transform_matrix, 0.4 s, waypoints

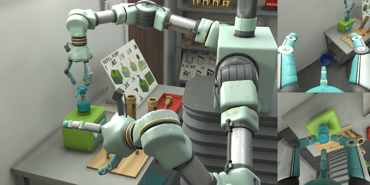R 629 -86 280, 1 0 -100, -90 -44 -1, 46, tips 0 -31 147, 26 15 147, -28 16 146. L 370 479 372, 73 -54 -42, -44 -84 31, 142, tips 0 82 147, 71 -41 147, -71 -41 147. Base. Camera 104 1199 813, 20 -90 -40, -98 -22 -1
right matrix: 0.439 -0.898 0.014 0.629 -0.899 -0.439 -0.001 -0.086 0.007 -0.012 -1.000 0.280; gripper: 0.046; thumb: 0.000 -0.031 0.147; index: 0.026 0.015 0.147; middle: -0.028 0.016 0.146
left matrix: 0.519 -0.436 0.735 0.370 0.049 -0.843 -0.535 0.479 0.853 0.314 -0.417 0.372; gripper: 0.142; thumb: 0.000 0.082 0.147; index: 0.071 -0.041 0.147; middle: -0.071 -0.041 0.147
base: 0.000 0.000 0.000

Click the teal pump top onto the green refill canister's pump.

right matrix: 0.431 -0.865 0.258 0.585 -0.900 -0.432 0.055 -0.097 0.064 -0.256 -0.965 0.330; gripper: 0.090; thumb: 0.000 -0.053 0.147; index: 0.046 0.027 0.147; middle: -0.047 0.027 0.146
left matrix: 0.519 -0.436 0.735 0.370 0.048 -0.844 -0.535 0.479 0.853 0.313 -0.417 0.372
